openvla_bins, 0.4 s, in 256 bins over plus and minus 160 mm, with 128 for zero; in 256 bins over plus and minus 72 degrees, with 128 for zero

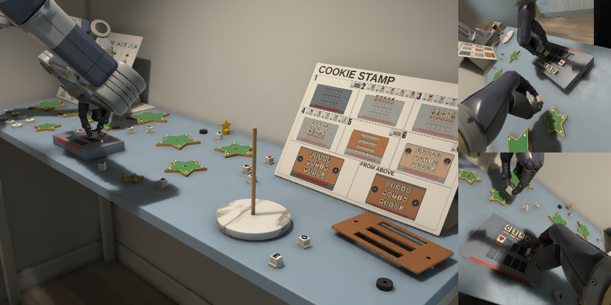R -378 -63 1369, -12 92 36, 73 -17 66, 4, tips 16 33 124, 16 59 125, 7 45 63, -10 43 56, -22 41 51. L -378 -148 1528, 0 94 34, -46 -31 84, 3, tips 17 -33 124, 17 -58 125, 6 -45 62, -10 -43 55, -22 -41 50. Base. Camera 473, 0 -94 -34

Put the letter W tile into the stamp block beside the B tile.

131 135 131 128 129 128 0 128 128 128 128 128 128 128 128 128 128 128 128 128 128 128 128 128 128 128 128 128 0 128 128 128 128 128 128 128 128 128 128 128 128 128 128 128 128 128 128
